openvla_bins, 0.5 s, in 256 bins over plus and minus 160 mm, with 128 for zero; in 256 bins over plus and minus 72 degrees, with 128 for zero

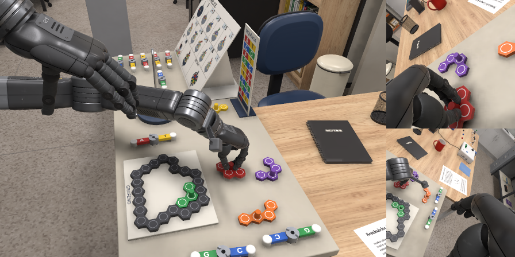R -150 -34 454, 0 77 64, 99 -8 10, 96, tips 15 -12 123, 21 106 124, 4 106 125, -13 107 122, -28 104 102. L 103 97 841, -1 77 64, -95 19 -23, 6, tips 15 -34 125, 24 -55 126, 7 -57 126, -9 -41 62, -21 -39 56. Base. Camera 647, 0 -77 -64

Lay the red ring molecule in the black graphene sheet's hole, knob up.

128 128 128 128 128 128 255 128 128 128 128 128 128 128 128 128 128 128 128 128 128 128 128 102 106 128 128 128 0 128 128 128 128 128 128 128 128 128 127 128 128 129 128 129 128 128 128
